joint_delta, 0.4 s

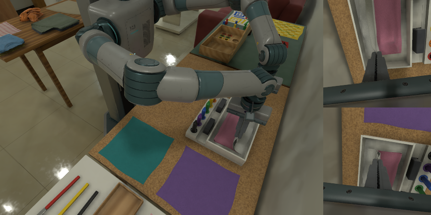R joints 105 25 -111 79 -78 75 -39, 728 -162 102, 10 0 -100, -100 0 -10, 2. L joints 108 7 -120 70 -67 69 145, 731 23 97, 10 0 -100, -100 0 -10, 2. Torso joints 574. Base. Camera 685 -657 711, -36 55 -76, 83 55 0

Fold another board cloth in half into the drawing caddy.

R497534481608449455581498 L509518476605457442585498 B500500500
